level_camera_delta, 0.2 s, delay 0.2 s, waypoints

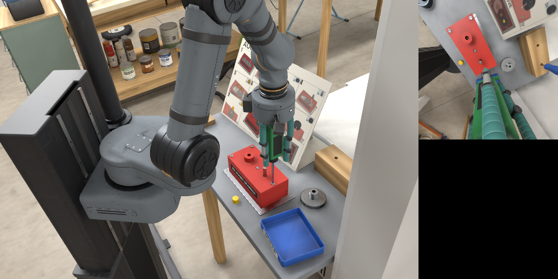R 95 675 717, 1 100 0, 73 0 68, 47. Base. Camera 1722, -7 64 76, 99 11 0

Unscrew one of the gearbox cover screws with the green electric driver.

R500503500500500499491 B500500500
